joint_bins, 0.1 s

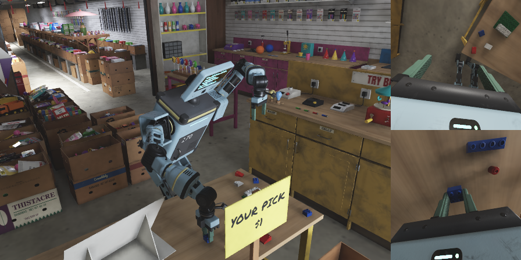R joints 124 50 -120 63 -75 67 -66, 594 -472 37, 1 0 -100, 97 -25 1, 30. L joints 6 140 42 109 134 -82 45, 434 248 362, 1 0 -100, 0 -100 0, 110. Torso joints 365. Base. Camera 1258 -1288 984, -61 70 -38, 77 64 -4

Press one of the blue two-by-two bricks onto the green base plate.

135 127 125 143 126 130 144 0 128 128 128 128 128 128 128 255 128 128 128 128
